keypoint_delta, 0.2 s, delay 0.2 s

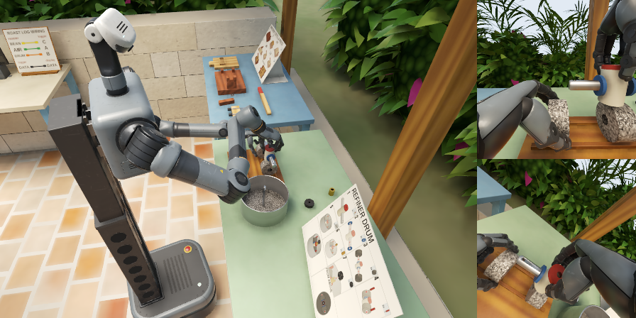R 125 858 1009, -2 100 -1, 99 2 14, 35, tips 17 20 124, 26 71 125, 6 72 124, -14 43 56. L 105 952 1114, 52 70 -49, -84 35 -41, 72, tips 15 -2 124, 27 -88 125, 6 -93 124, -13 -40 62. Base. Camera 1011, -1 67 74, 100 2 0

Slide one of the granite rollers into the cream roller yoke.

R496499520515500502486499498t504532490i499483495m500484494r500500500 L492491552514495507489504495t504464497i499519499m500518498r500499496
